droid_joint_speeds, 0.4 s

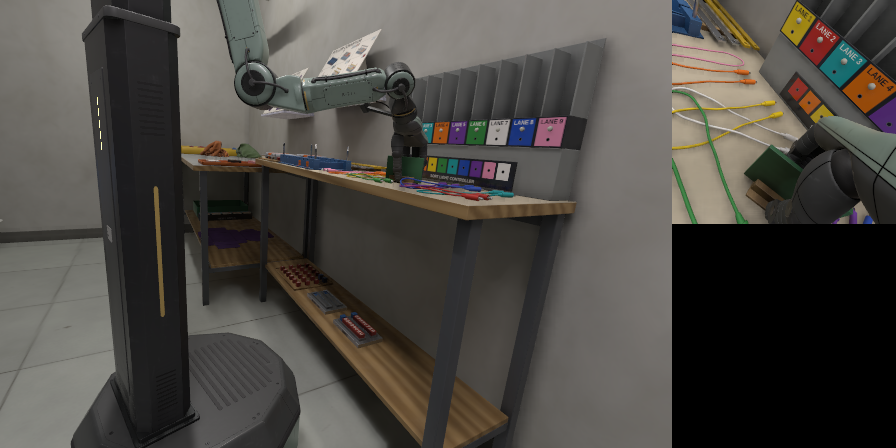R joints 47 7 95 30 -81 -55, 493 -276 873, 0 0 -100, 99 16 0, 23, tips 19 33 149, 27 74 150, 5 76 150, -16 72 146. Torso joints 751. Base. Camera -310 -827 934, 69 69 -23, 72 -69 7

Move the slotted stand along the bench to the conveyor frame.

[0.00, 0.00, 0.00, 0.00, 0.00, 0.00, 0.95, 0.002, 0.037, -0.010, 0.000, -0.019, -0.008, 0.002, -0.011, -0.006, 0.000, -0.002, -0.001, 0.000, 0.000, 0.000, 0.000]
